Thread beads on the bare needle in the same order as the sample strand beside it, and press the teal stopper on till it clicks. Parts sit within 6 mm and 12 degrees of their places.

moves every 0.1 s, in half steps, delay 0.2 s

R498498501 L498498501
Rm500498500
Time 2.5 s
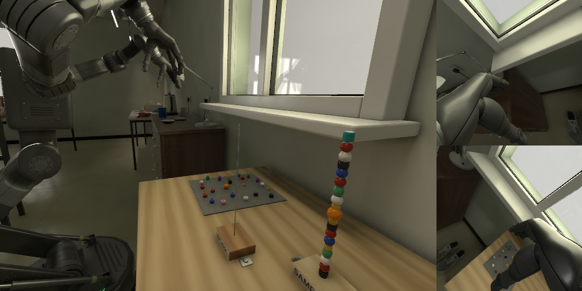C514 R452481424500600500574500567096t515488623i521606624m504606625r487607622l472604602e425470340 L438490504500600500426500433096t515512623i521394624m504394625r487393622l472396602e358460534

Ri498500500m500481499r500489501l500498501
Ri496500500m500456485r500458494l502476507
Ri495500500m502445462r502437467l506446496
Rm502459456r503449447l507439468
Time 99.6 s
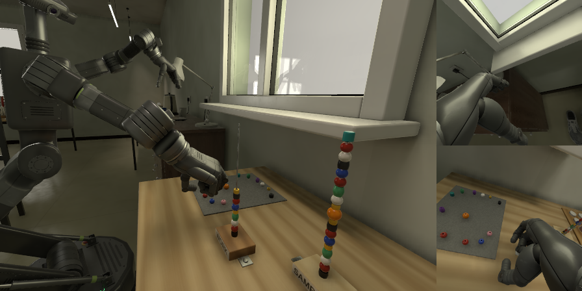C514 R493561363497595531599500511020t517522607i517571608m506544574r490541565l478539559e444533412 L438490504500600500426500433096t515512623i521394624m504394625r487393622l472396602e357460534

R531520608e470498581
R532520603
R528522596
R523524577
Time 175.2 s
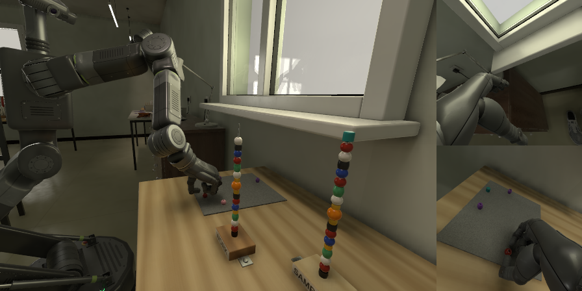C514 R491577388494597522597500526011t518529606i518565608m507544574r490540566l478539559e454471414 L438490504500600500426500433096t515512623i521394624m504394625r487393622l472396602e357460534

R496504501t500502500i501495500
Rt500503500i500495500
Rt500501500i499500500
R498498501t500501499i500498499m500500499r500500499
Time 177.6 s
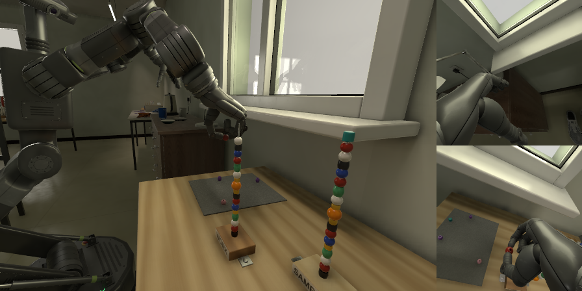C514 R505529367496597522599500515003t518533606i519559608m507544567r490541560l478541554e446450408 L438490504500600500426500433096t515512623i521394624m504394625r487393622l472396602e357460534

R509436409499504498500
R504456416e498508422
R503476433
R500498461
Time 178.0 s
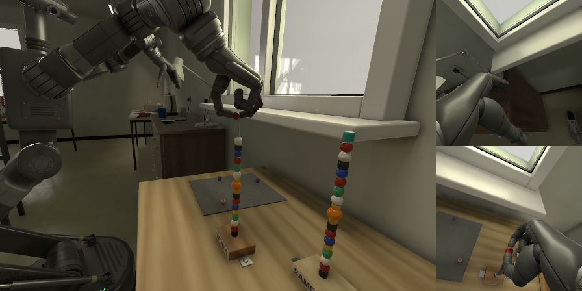C514 R510512347497597522599500511003t518533606i519559608m507544567r490541560l478541554e446450396 L438490504500600500426500433096t515512623i521394624m504394625r487393622l472396602e357460535

R497508482
R497508497
R498502501
hold
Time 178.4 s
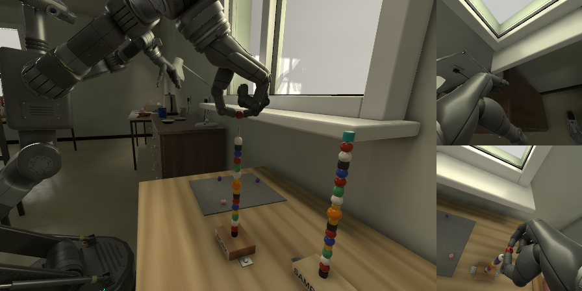C514 R510512339498597522599500511003t518533606i519559608m507544567r490541560l478541554e446452386 L438490504500600500426500433096t515512623i521394624m504394625r487393622l472396602e357460535

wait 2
R496500501
R496504501
R498508501
R498508499
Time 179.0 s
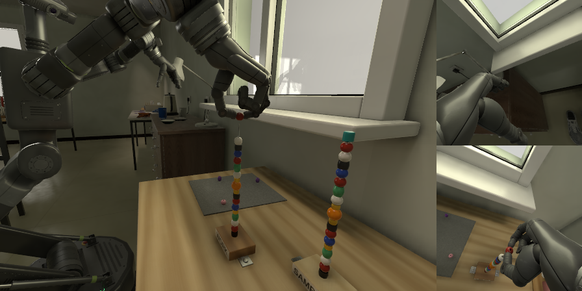C514 R510513339498597522599500510003t518533606i519559608m507544567r490541560l478541554e446452386 L438490504500600500426500433096t515512623i521394624m504394625r487393622l472396602e357460535

R496508499
R496506499
hold
hold
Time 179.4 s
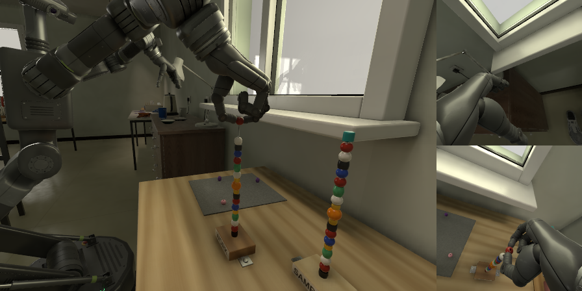C514 R510515339498597522599500510003t518533606i519559608m507544567r490541560l478541554e447453386 L438490504500600500426500433096t515512623i521394624m504394625r487393622l472396602e357460535

hold
R496506501
R496514501
R496518501
R498514501
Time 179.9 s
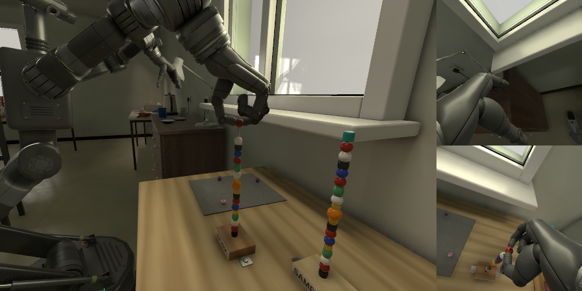C514 R510516339498597522599500511003t518533606i519559608m507544567r490541560l478541554e447454386 L438490504500600500426500433096t515512623i521394624m504394625r487393622l472396602e357460535

R498508501
hold
hold
Rt499501499i501496498m500500499r500501499
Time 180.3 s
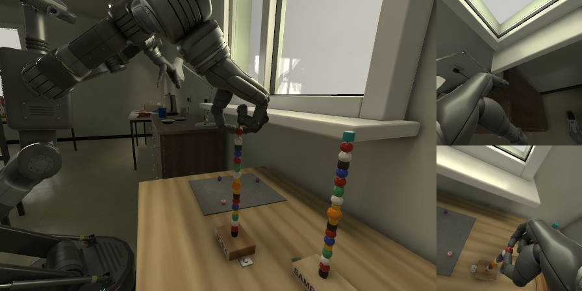C514 R510520339498597522599500510003t518533606i519559608m507544567r490541560l478541554e448455386 L438490504500600500426500433096t515512623i521394624m504394625r487393622l472396602e357460535

hold
Rt499500500i500499500m499500500r499500500
R497494497t500499500i499500500m500500501r500499501
R497484490t500499500i499502500
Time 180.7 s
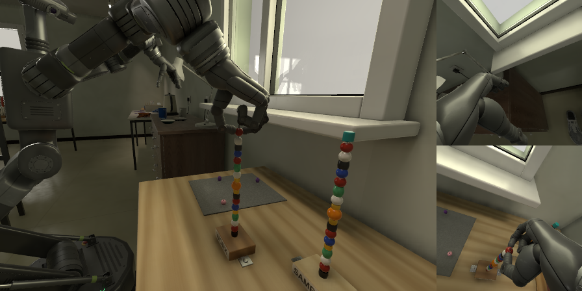C514 R510520339498597522599500510003t518533606i519559608m507544566r490542559l478541554e448455386 L438490504500600500426500433096t515512623i521394624m504394625r487393622l472396602e357460535

R497474490t501498500i500503500
R496466530t500495500i499507500m500500502r500500502l500500501e494478522
R494466576t500493501i499508500m500500504l501498503e493464566
R494484607t499495500m500500505r500499503l500499504e494468593
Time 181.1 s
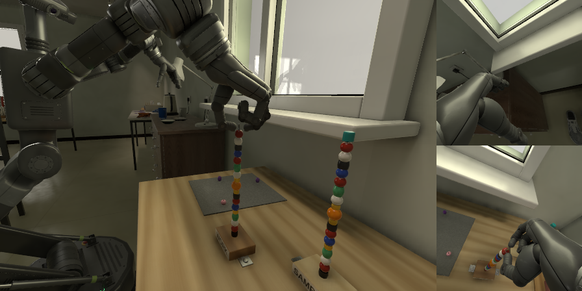C514 R511518338498597522599500511006t518532606i518560608m507544567r490541560l478541554e447455385 L438490504500600500426500433096t515512623i521394624m504394625r487393622l472396602e357460535

R497510611498502501500m500500505r500499503l500499504e496486594
R501536605496502501500r500500502l500500502e499500587
R506550598r500500502l500500501e499510581
R506560592498502501500r500500502l501500501e500516570
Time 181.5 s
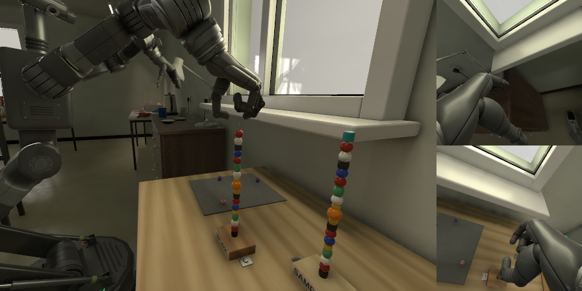C514 R510515356498598522600500510016t517525607i517568608m507544572r490540563l478539558e446449402 L438490504500600500426500433096t515512623i521394624m504394625r487393622l472396602e357460535

R507564587496502499500
R507566589496502499500
R507566589496502499500
R507564589496502499500
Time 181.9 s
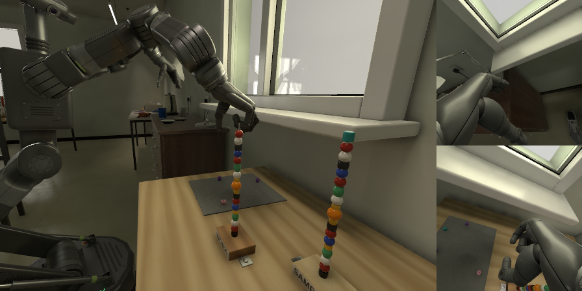C514 R512527375498598519600500509016t517525606i517568608m507544574r490540566l479539559e445451417 L438490504500600500426500433096t515512623i521394624m504394625r487393622l472396602e358460534

R507564587496502499500e494532555
R509564589
R509562587498502499500
R508562591498502499500
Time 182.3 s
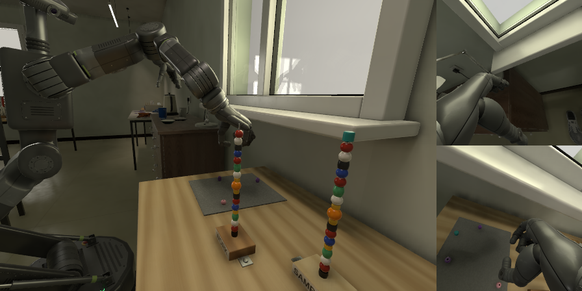C514 R514540391499599516600500507016t517525606i517568608m507544574r490540566l479539560e444458431 L438490504500600500426500433096t515512623i521394624m504394625r487393622l472396602e357460534

R508562591498502499500
R508562591498502501500
R509564587e489546538
R506560577e491542529
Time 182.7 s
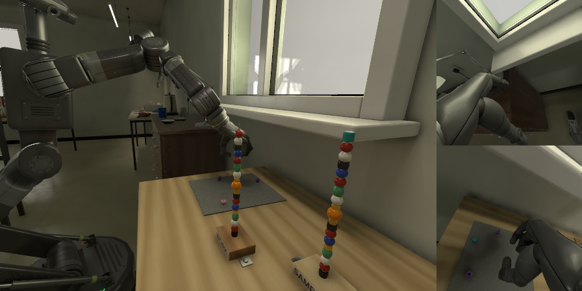C514 R516555412499599515600500506016t517525606i517568608m507544574r490540566l479539560e442467442 L438490504500600500426500433096t515512623i521394624m504394625r487393622l472396602e358460534

R505550559e495538520
R503540541
R500530523
R499514511
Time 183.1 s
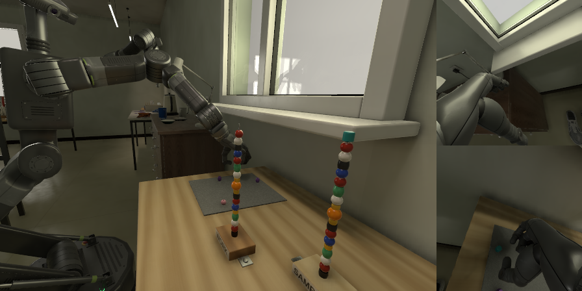C514 R518568428499599514600501505016t517525606i517568608m507544574r490540566l479539560e440476449 L438490504500600500426500433096t515512623i521394624m504394625r487393622l472396602e358459534

hold
hold
hold
R511516493t501505500i501495500
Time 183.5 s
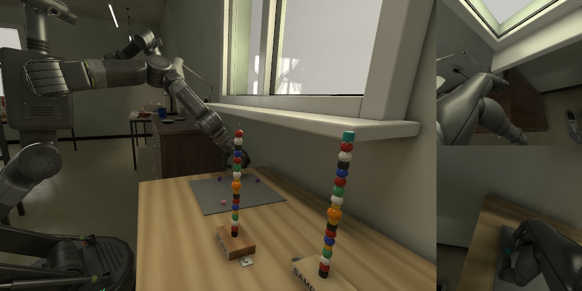C514 R518573431499599514600500505016t517525606i517568608m507544574r490540566l479539560e440479450 L438490504500600500426500433096t515512623i521394624m504394625r487393622l472396602e358460534

R519534487
R515536488t500504500i500495500
R505524497t500502500i500495500
R498512501i501495500
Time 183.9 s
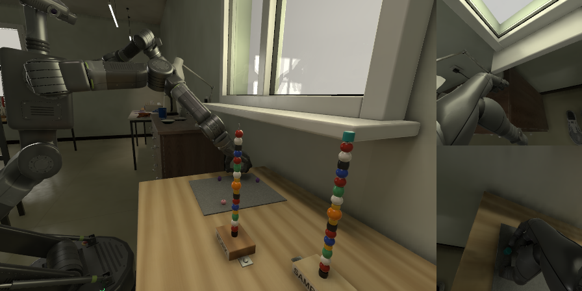C514 R521577429499599514600501505010t518529606i518564608m507544574r490540566l479539560e442483448 L438490504500600500426500433096t515512623i521394624m504394625r487393622l472396602e358460534

R496504501t500502500i501495500
Rt500503500i501495500
Rt500504500i500495500
Rt500500499i500498499
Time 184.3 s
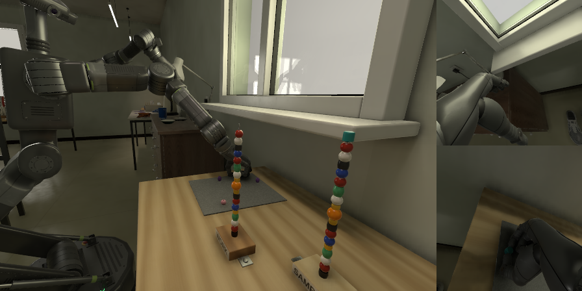C514 R522580429499599514600500505005t518531607i519559608m507544574r490540566l479539560e443487447 L438490504500600500426500433096t515512623i521394624m504394625r487393622l472396602e358460534

Rt500502498i500497497m500500498r500501498l500500498
Rm500500497r500500497
Rt501504498i501496498m500500497l500500497
Rt500503499m500500497r500500497
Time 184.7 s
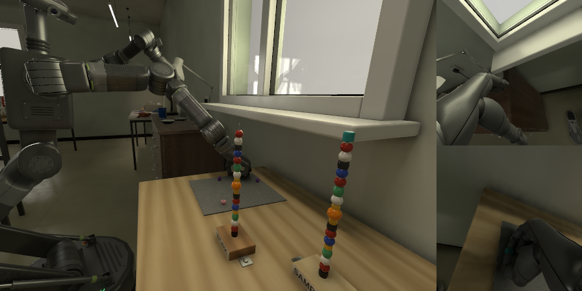C514 R522580429499599514600500505004t517532606i518557608m507544573r490540565l479539559e443487447 L438490504500600500426500433096t515512623i521394624m504394625r487393622l472396602e358460534

Rm500500497r500500497l500500498
R498486499m500500497l500500498
R497470495m500500497r500501498l500501498e501476496
R495446481e502458491
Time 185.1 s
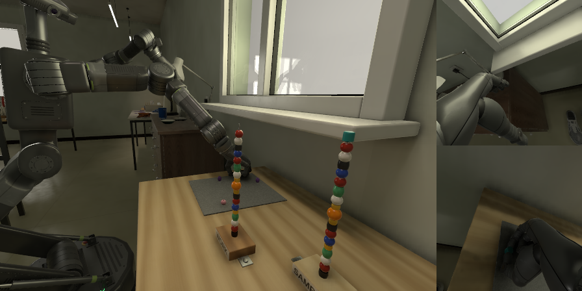C514 R522580429499599514600500505003t518533606i519558608m507544569r490540561l479539556e443487447 L438490504500600500426500433096t515512623i521394624m504394625r487393622l472396602e358460534

R492428461e501446487
R490420439e503442479
R489420420
R487426406500498500500
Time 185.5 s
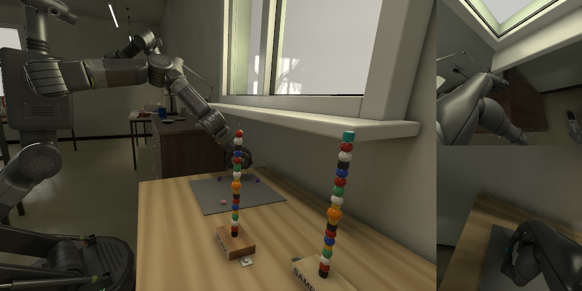C514 R521569424499599514600500505003t518533606i519558608m507544566r490541560l479540554e443479446 L438490504500600500426500433096t515512623i521394624m504394625r487393622l472396602e358460534

R487434404
R486434402500498500500e515460446
R487432404500498500500e514460443
R485432405500498500500e513462439
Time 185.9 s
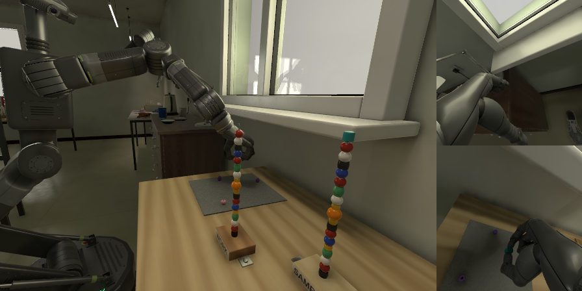C514 R519556407499599514600500506003t518533606i519558608m507544566r490541560l479540554e445469439 L438490504500600500426500433096t515512623i521394624m504394625r487393622l472396602e358460534

R487428404500496500500
R485434405
R487430404
R487430406500498500500
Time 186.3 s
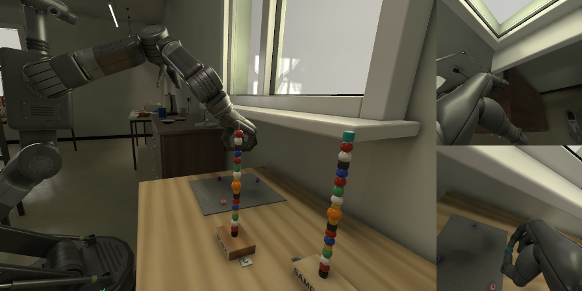C514 R516541385499599514600500508003t518533606i519558608m507544566r490541560l479540554e447460427 L438490504500600500426500433096t515512623i521394624m504394625r487393622l472396602e358460534

R485428407e502474431
R485428407500498500500e499476428
R485428407e497480428
R483430405
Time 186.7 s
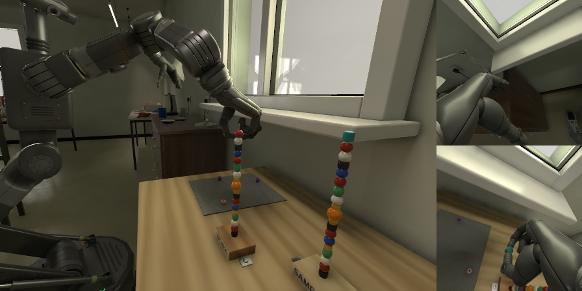C514 R514527366498599514600500509003t518533606i519558608m507544566r490541560l479540554e448455414 L438490504500600500426500433096t515512623i521394624m504394625r487393622l472396602e357460534

R484432411499498498500
R485448421
R487468437
R492492461
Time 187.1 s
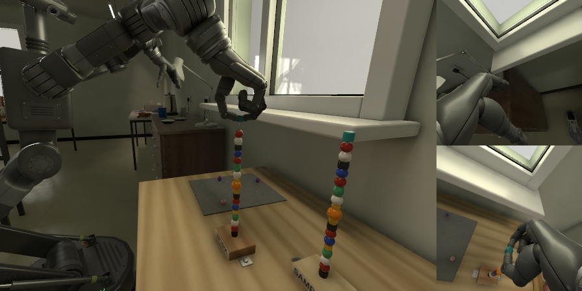C514 R511514347499599514599500511003t518533606i519558608m507544566r490541560l479540554e447451399 L438490504500600500426500433096t515512623i521394624m504394625r487393622l472396602e357460535

R495506481
R497506495
hold
hold
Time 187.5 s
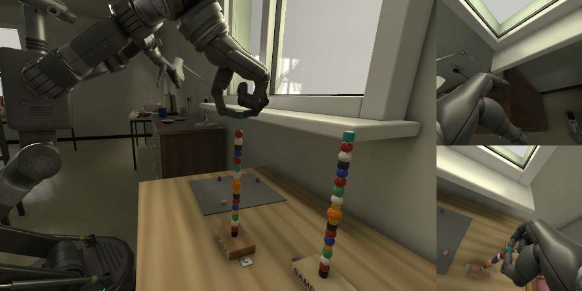C514 R510513339499599514599500511003t518533606i519558608m507544566r490541560l479540554e447452391 L438490504500600500426500433096t515512623i521394624m504394625r487393622l472396602e357460535

R498498501
R498502499
R498506499
R498506501
